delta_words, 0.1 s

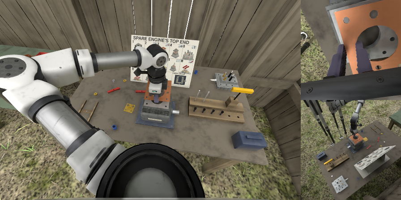R 30 500 374, 5 100 -6, 17 5 98, 18. Base. Head 0 54. Camera 694, 0 81 59, 100 0 0

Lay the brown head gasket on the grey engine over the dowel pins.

R down 1 near 3 tipaway 0 close 5 B500500500
